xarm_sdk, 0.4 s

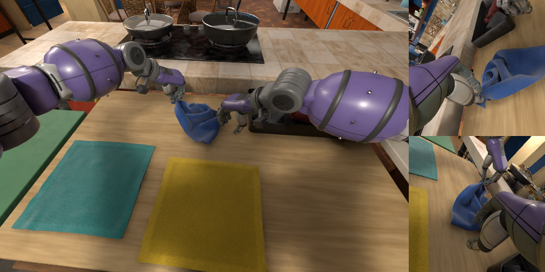R 556 -78 909, 10 4 -99, 69 72 10, 34, tips 15 22 125, 21 71 125, 4 71 125, -13 71 122. L 698 105 909, 25 5 -97, -44 89 -7, 0, tips 15 -40 125, 21 -55 125, 2 -51 127, -13 -47 122. Base. Head 0 49. Camera 166 0 1306, 66 0 -75, 0 -100 0
right.set_servo_cartesian([556.2, -78.2, 909.1, 174.4, 2.5, 136.1])
right.set_gripper_position(297)
right.move_thumb(15.0, 22.4, 124.6)
right.move_index(20.8, 71.0, 125.2)
right.move_middle(3.8, 70.8, 125.3)
right.move_ring(-12.8, 71.4, 122.0)
left.set_servo_cartesian([698.1, 104.7, 909.5, -176.1, 14.0, -152.7])
left.set_gripper_position(0)
left.move_thumb(15.1, -39.7, 125.3)
left.move_index(21.2, -55.1, 125.3)
left.move_middle(2.1, -51.4, 127.0)
left.move_ring(-12.7, -46.8, 121.7)
base.move(0.0, 0.0, 0.0)
head.move(0.1, 48.7)

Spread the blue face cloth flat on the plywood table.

right.set_servo_cartesian([552.8, -83.8, 913.1, 174.3, 0.4, 135.1])
right.move_thumb(15.1, 21.8, 124.3)
right.move_index(21.3, 71.4, 125.4)
right.move_ring(-12.8, 71.5, 121.9)
left.set_servo_cartesian([696.0, 101.6, 924.4, -175.7, 13.5, -152.7])
left.move_thumb(17.2, -64.7, 114.9)
left.move_index(20.1, -42.8, 120.2)
left.move_middle(4.3, -41.3, 121.8)
left.move_ring(-12.6, -47.1, 121.7)
base.move(-0.2, 0.0, 0.0)
